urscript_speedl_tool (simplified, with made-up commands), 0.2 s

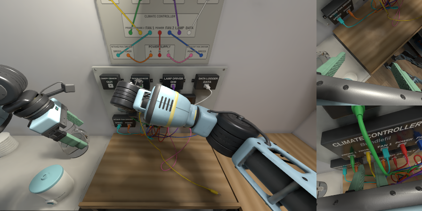R -97 304 414, 0 74 68, 100 1 0, 23. L -268 277 249, 30 93 21, 58 0 -81, 110. Base. Head 0 34. Camera 579, 0 55 83, 100 0 0

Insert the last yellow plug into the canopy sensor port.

right: speedl(in_tool([-0.125, -0.005, -0.212, 0.00, 0.00, 0.00]), a=5)
right: rq_move(202)
left: speedl(in_tool([0.000, 0.000, 0.000, 0.00, 0.00, 0.00]), a=5)
left: rq_move(0)
set_base([0.000, 0.000, 0.00])
set_head([0.00, 0.00])
